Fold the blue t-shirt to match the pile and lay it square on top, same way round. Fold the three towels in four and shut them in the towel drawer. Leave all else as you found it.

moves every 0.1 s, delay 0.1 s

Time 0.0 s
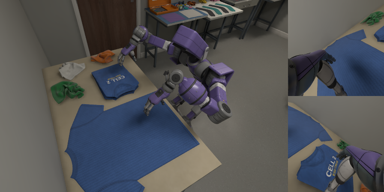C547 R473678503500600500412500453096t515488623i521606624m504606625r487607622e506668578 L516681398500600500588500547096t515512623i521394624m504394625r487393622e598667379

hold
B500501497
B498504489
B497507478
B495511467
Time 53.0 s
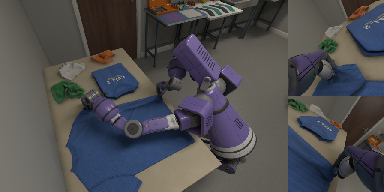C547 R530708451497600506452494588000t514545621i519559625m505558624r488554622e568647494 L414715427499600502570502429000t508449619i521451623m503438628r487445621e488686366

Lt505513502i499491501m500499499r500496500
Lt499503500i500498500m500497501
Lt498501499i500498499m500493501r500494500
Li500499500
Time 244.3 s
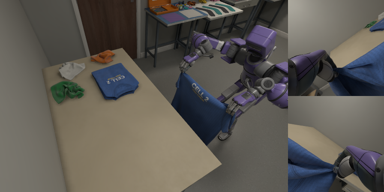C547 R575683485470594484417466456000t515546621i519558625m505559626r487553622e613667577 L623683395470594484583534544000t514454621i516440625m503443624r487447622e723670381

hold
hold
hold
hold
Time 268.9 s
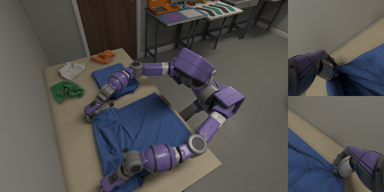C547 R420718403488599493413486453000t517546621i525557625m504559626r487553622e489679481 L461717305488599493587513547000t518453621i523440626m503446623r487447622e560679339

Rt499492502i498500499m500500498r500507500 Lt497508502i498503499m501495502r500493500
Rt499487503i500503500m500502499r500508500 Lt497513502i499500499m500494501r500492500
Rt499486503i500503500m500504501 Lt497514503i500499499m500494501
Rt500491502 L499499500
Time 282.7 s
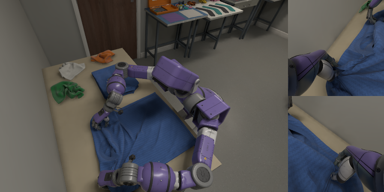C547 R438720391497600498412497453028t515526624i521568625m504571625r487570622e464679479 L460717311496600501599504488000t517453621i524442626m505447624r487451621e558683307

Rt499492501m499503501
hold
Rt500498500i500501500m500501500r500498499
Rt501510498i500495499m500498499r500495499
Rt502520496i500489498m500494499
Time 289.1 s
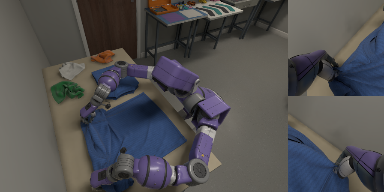C547 R422706391495600498412494453000t514545621i516560625m504559625r487555621e464674476 L453705308493600499599507513000t517453621i524442626m505446624r487451621e552677309

R500500500
hold
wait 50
Rt505525487i504480492
Rt504520490i504483493m501491496
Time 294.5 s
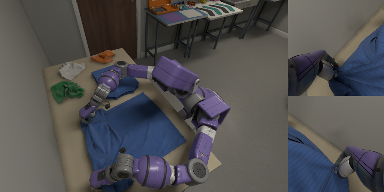C547 R421706390494600497412494453000t514545621i517560625m504559625r487555621e464674476 L453705308493600499599507514000t517453621i524442626m505446624r487451621e552677309

Rt503518492i502485494m500492497
Rt501510496i499489496m500494498r500501500
R500499500t499497501i499497499m500499499r500505500
Rt499487502i500503500m500503499r500508500
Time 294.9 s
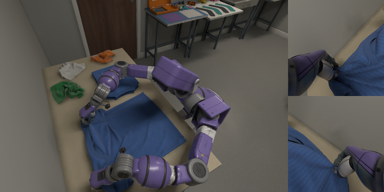C547 R421706390494600497412494453000t516544622i521560625m504559626r487555621e464674476 L453705308493600499599507514000t517453621i524442626m505446624r487451621e552677309

Rt499486503m500504500
Rt499488502i500504501
Ri500503501m500503501r500503500
R500499500t500497500i500503500m500503500r500504500
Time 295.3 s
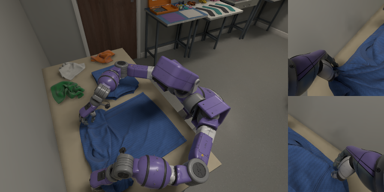C547 R421706391494600497412494453018t515530625i521563625m504563625r487563621e464674476 L453705308493600499599507514000t517453621i524442626m505446624r487451621e552677309

hold
hold
Rt500498500i500503500m500502500r500502500
Rt500497500i500503500m500503500r500503500
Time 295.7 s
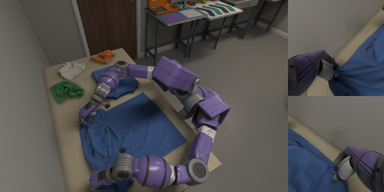C547 R421706391494600497412494453023t515528625i521565625m504566625r487567621e464674476 L453705308493600499599507514000t517453621i524442626m505446624r487451621e552677309

R501499500
R501496502t500496500i500503500m500503500r500503500
R501493504
R502491507i500502500m500502500
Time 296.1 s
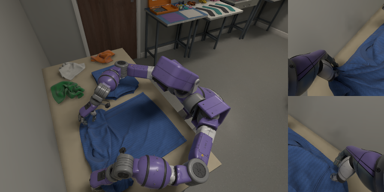C547 R421705391494600497412494453030t515524625i521569625m504569625r487570621e464673476 L453705308493600499599507514000t517453621i524442626m505446624r487451621e552677309

R502491509i500502500r500501500
R502491508i500501500m500501500
R502492507
R501494505
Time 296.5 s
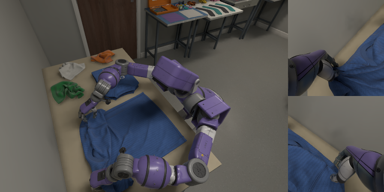C547 R422701394494600497412494453033t515523625i521571625m504571625r487571621e464672479 L453705308493600499599507514000t517453621i524442626m505446624r487451621e552677309

R501496504
hold
hold
hold
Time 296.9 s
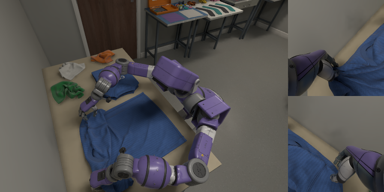C547 R423700396494600497412494453033t515523625i521571625m504571625r487571621e465671480 L453705308493600499599507514000t517453621i524442626m505446624r487451621e552677309

R499501498
R499502495
R498503492
R498504490
R497506489
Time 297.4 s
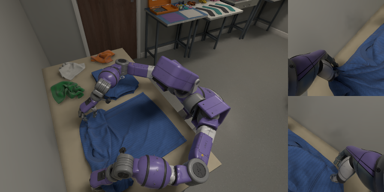C547 R422700394494600497412494453033t515523625i521571625m504571625r487571621e464671478 L453705308493600499599507514000t517453621i524442626m505446624r487451621e552677309

R496509487
R496511487
R497512488
R497514491
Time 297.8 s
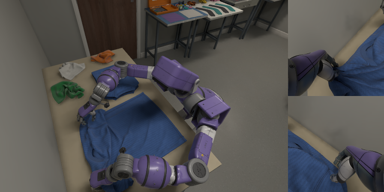C547 R421703389494600497412494453033t515523625i521571625m504571625r487571621e463673474 L453705308493600499599507514000t517453621i524442626m505446624r487451621e552677309

R498515494
R498517497500500499500
R499517498
R499515499500500498500
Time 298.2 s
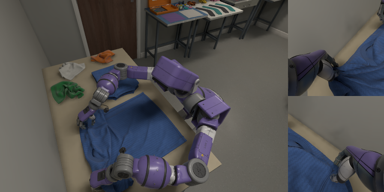C547 R420710386495600498412494453033t515523625i521571625m504571625r487571621e463675471 L453705308493600499599507514000t517453621i524442626m505446624r487451621e552677309

R499512499
R500509500501500499500
R500507500
hold
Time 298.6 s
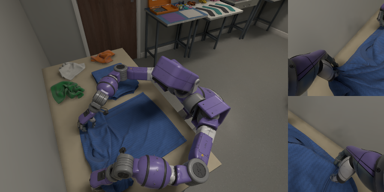C547 R419715386497600498412496453033t515523625i521571625m504571625r487571621e463678471 L453705308493600499599507514000t517453621i524442626m505446624r487451621e552677309

hold
hold
Rt500502500i500498500m500497500r500498500
Rt501507499i500497500m500498500
Rt500503500i500498500m500498500
